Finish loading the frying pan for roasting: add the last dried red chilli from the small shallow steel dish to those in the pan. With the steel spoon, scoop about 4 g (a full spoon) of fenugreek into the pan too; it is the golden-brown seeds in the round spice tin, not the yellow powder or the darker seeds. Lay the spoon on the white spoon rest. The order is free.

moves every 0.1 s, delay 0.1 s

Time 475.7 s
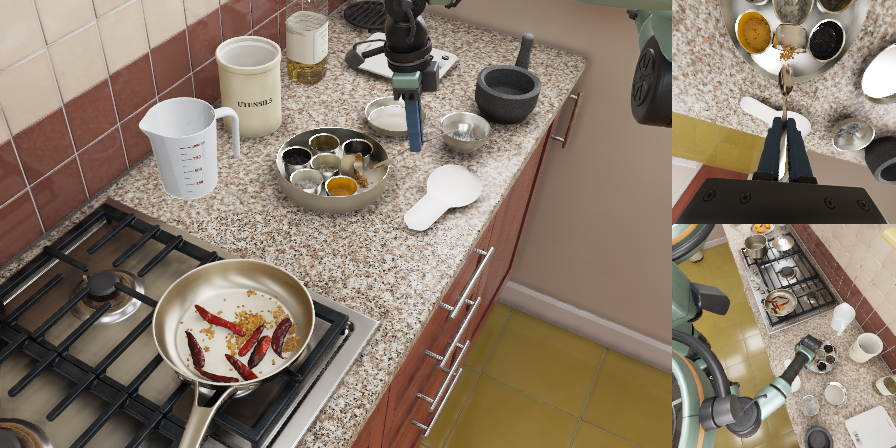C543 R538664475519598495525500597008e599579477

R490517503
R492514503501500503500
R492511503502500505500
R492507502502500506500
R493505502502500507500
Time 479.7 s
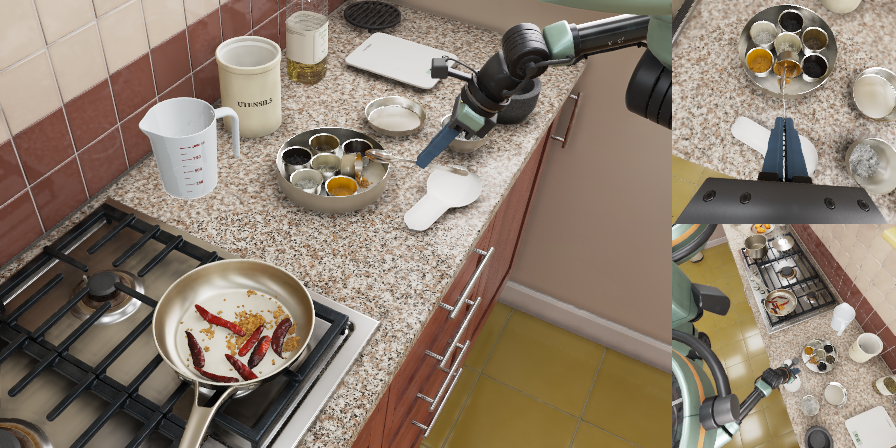C543 R541671474453588512526500597002e642592460

hold
hold
hold
hold
R498500496501500500500
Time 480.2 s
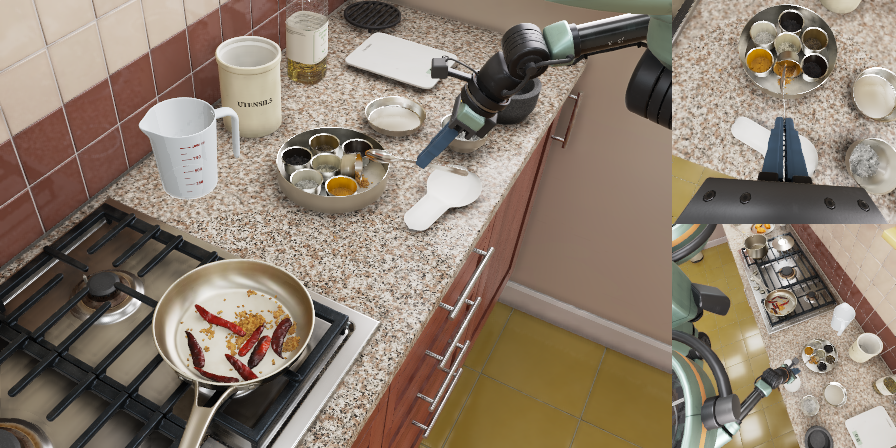C543 R541671474453588512526500597002e642592460

R495499491503500500500
R490498483505500499500
R485497476507500498500
R480498470510500497500
R478499465511500497500
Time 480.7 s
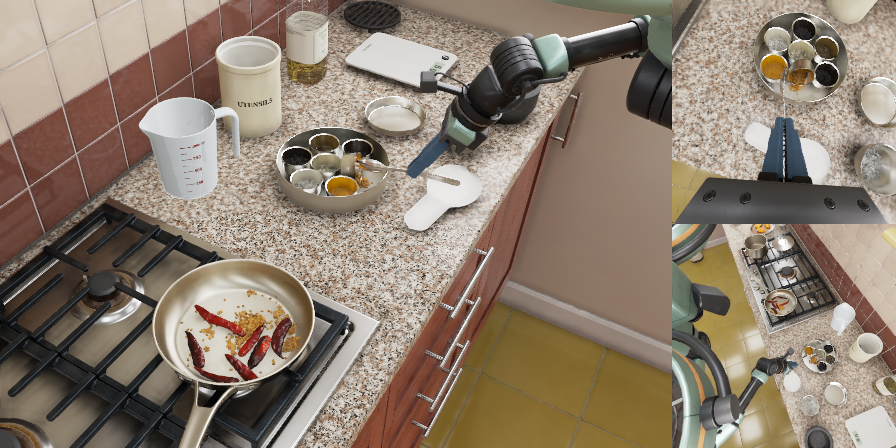C543 R536670466455587520525490596002e638597462

R476500463512501497500
R476502463513501497500
R478506465512500498500
R481511469510500498500e435523502
R487519477507500498500e445507501
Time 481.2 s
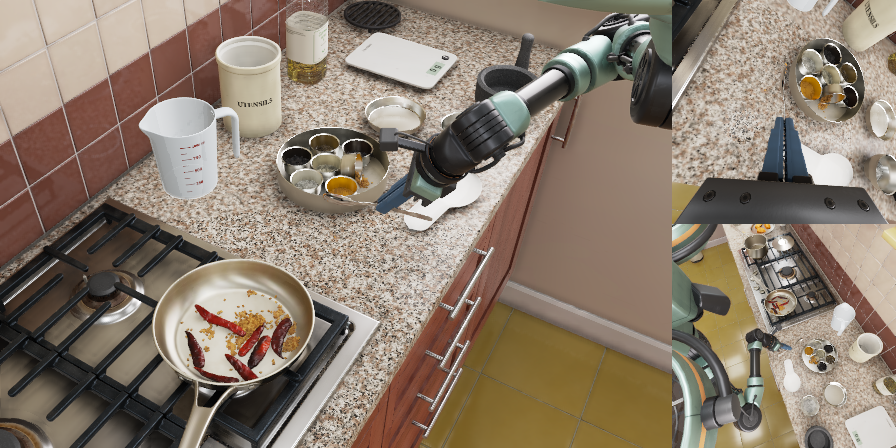C543 R523672446460583540525468592002e608614471

R491525486504500499500e459497501
R495523494e472492501
R498518497e480489502
R500513499e486489502
R500509499e489492501
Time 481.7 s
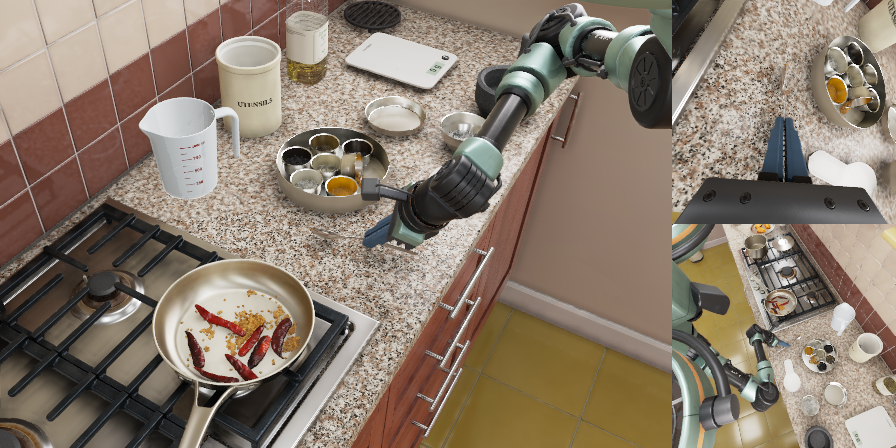C543 R519683440461581544525463589002e586613472

R500504500
R501501500500500499500
hold
hold
R500499500500500500514
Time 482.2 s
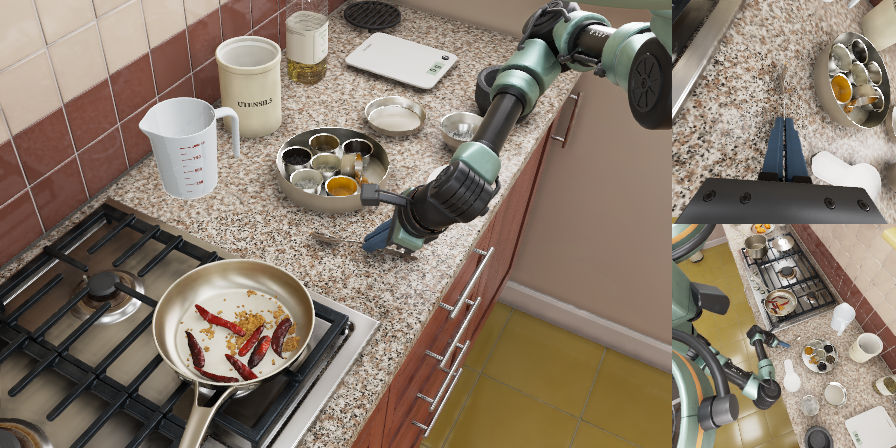C543 R519684440461581544525463589002e583611472

R500498500500500500530
R500496500
R500496500500500500513
R500496500
R500496500
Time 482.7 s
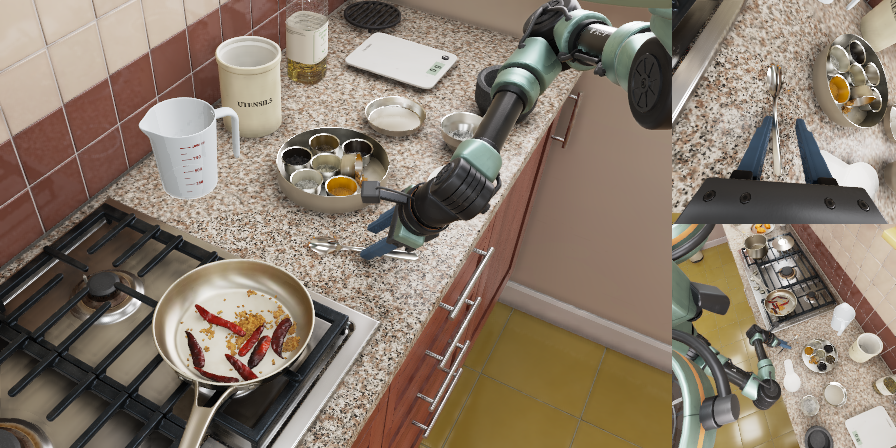C543 R519683440461581544525463590034e583611473

R500493500
R499489500499500500494
R499487499492499501500
R499486499485499503500
R499489499480499504500
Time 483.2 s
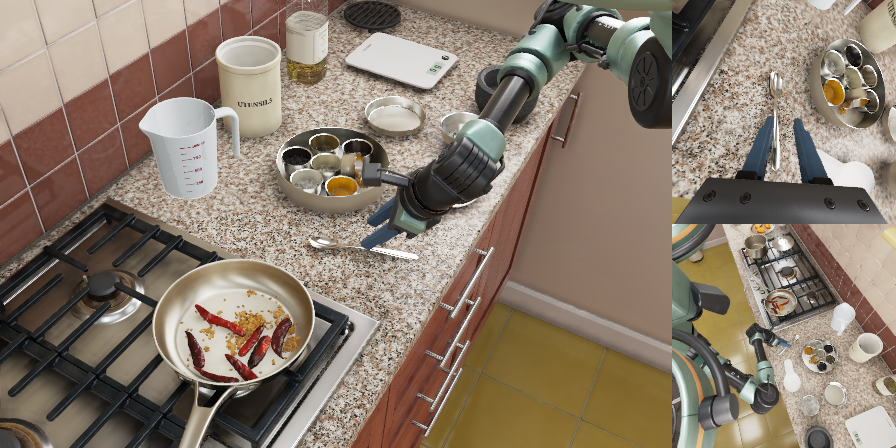C543 R519678440460584537524471592028e587608474

R499492498479499504500
R499494498484499504500
R499497498490499503500
R499499499495499501500
hold
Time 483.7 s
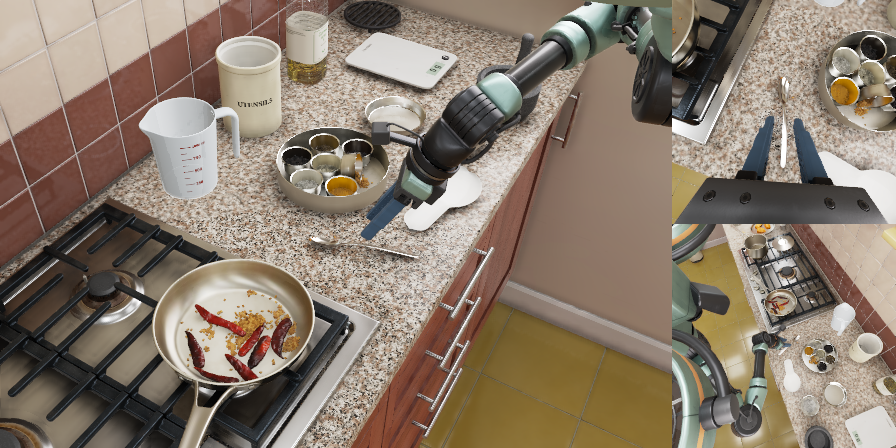C543 R519674439454588512524499597028e606601475

hold
hold
R501504500500499500500
R501508500500497500500
R501514501500495500500
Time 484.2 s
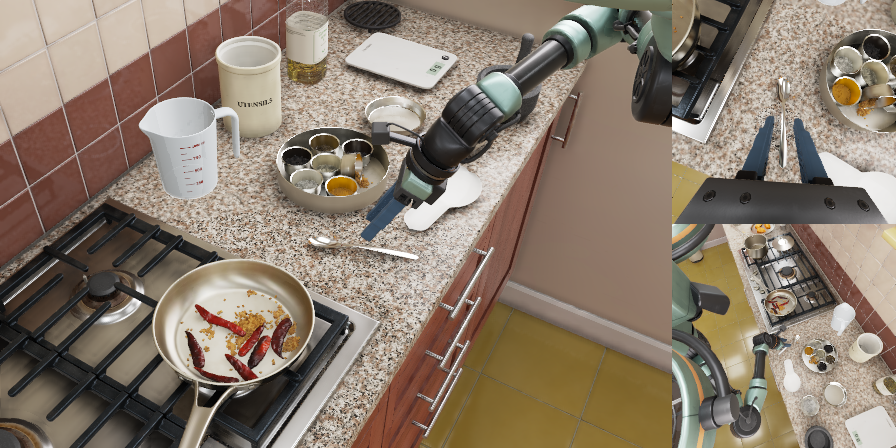C543 R519675439454588511522500598028e607601475

R501519501500494500500
R501520501500495500500
R500517500
R500513500500499500500
R500509499e498503500
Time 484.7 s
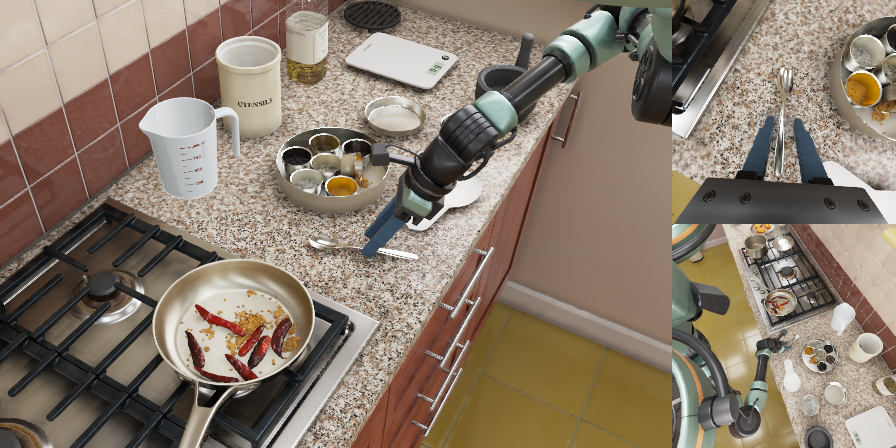C543 R519685439453588507515500599028e608604474

R500505500
hold
hold
R500501500500500500472
hold
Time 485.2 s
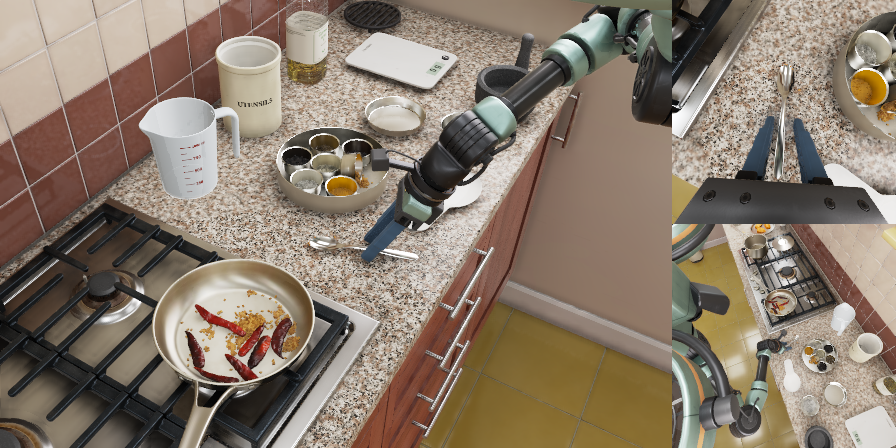C543 R519686439453588507514500599028e608604474

hold
hold
hold
hold
hold
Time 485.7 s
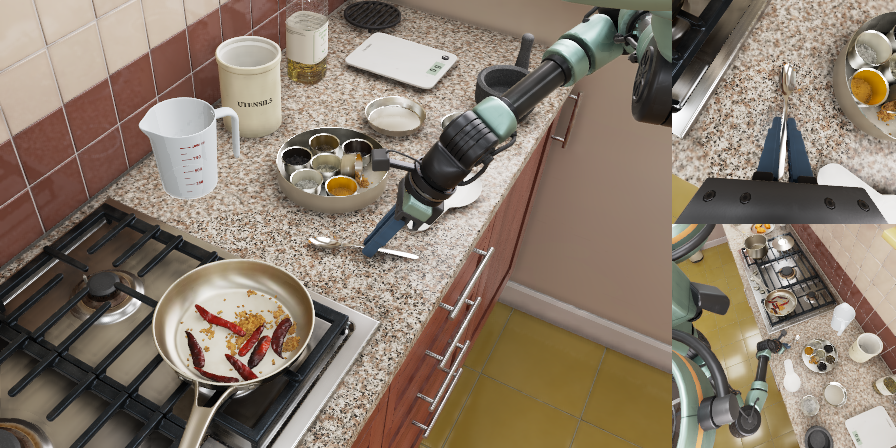C543 R519686439453588507514500599008e608604474

hold
R500495500500500499500
R500488500500501498500
R500476500499501497500
R501466502499501496500
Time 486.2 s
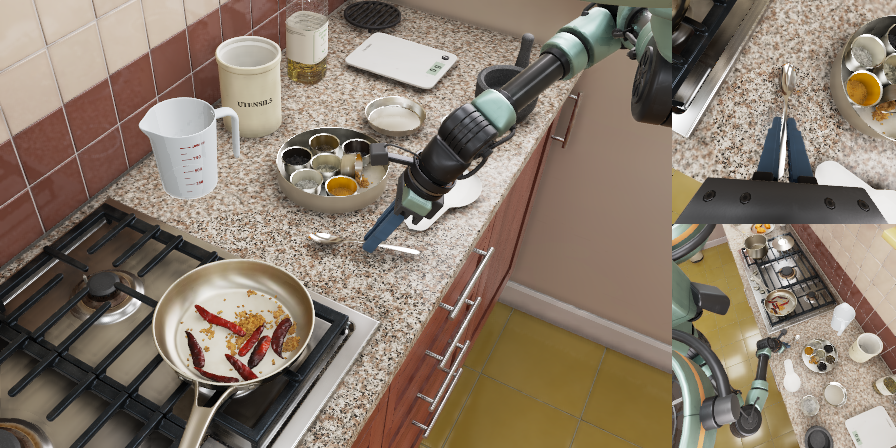C543 R519682439455589507515500599008e607603475

R508463512499501492500
R516465522498502487500
R521470530497502485500
R524477535496503484500
R525483538496503483500
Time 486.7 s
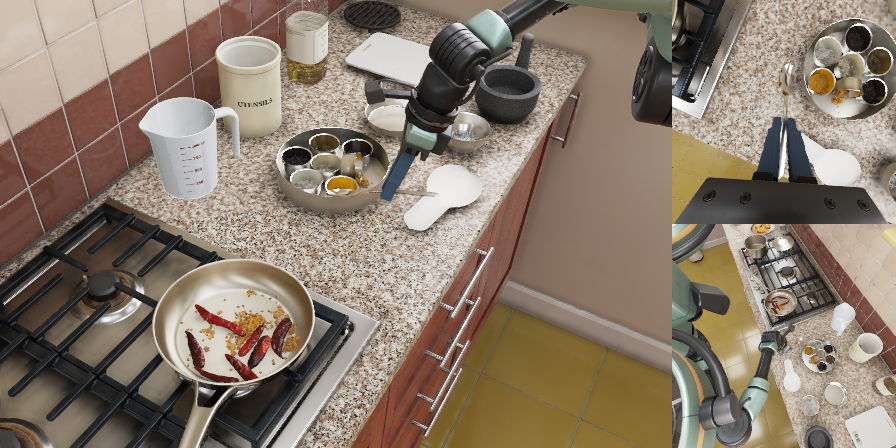C543 R527664450474597505518500598008e608580476

R524488537496503483500
R523493537496503483500
R522498536497502483500
R514505531498502484500
R504511524498502486500
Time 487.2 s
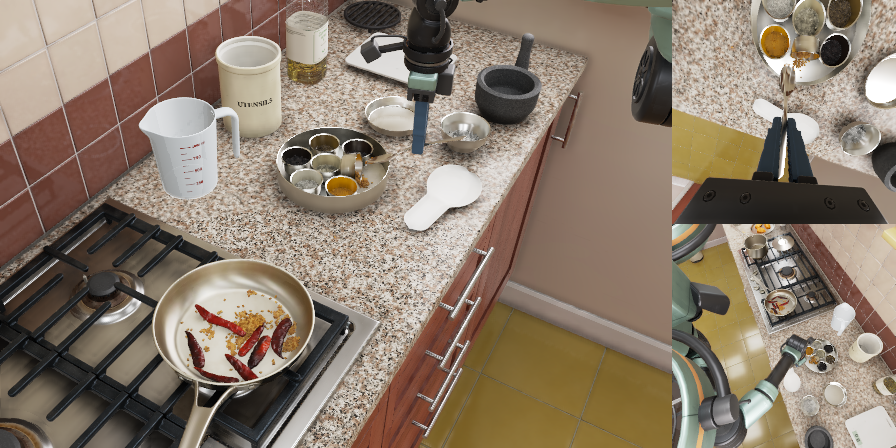C543 R539660470506600498523501597008e607570475

R494516514498501488500
R488518506498500492500
R488518503499499496500
R490517503
R492514502502500503500
